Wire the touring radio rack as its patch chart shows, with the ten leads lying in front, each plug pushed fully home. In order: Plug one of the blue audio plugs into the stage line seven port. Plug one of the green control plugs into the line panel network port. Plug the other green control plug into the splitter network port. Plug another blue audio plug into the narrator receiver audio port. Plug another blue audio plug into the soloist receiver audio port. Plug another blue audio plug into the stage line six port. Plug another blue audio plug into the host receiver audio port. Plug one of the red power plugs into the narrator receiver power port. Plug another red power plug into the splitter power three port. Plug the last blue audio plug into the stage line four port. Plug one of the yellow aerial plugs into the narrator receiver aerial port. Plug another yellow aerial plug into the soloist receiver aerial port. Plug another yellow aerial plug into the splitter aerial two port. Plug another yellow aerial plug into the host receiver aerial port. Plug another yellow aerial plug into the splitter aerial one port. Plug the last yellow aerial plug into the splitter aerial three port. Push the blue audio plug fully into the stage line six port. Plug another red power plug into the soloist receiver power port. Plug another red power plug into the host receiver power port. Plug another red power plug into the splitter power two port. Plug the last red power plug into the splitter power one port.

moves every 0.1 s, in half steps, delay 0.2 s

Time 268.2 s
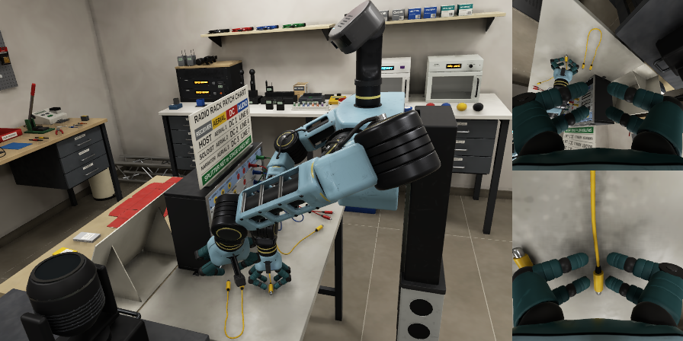C522 R497697494500600499600499496020t519482609i519518609m481518609r481482609e524603555 L475624428484584552404500471021t519518609i519481609m481481609r481519609e547543375

R502506501
hold
R502506501
Rt500499501i500500501m500501501r500499501
hold
hold
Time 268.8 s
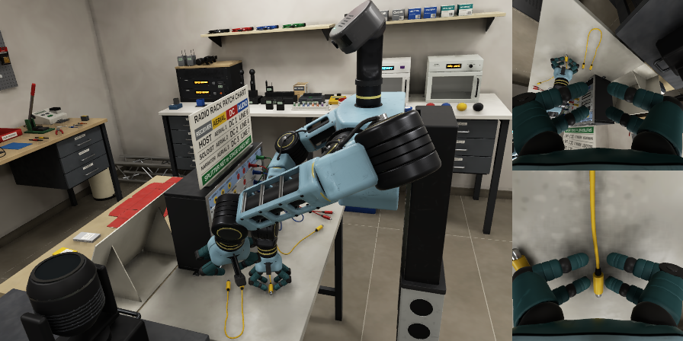C522 R497698494500600499600500496020t519482608i519518608m481517609r481482609e525603554 L475624428484584552404500471021t519518609i519481609m481481609r481519609e547543374

Rt500504501i500496501m500496501r500504501
hold
Rt500504501i500496501m500495501r500505501
R504506502t500504500i500496500m500495500r500505500
Rt500504500i500496500m500500501r500500501
Rt500504500i500496500m500501500r500499500
Rt500504501i500496501
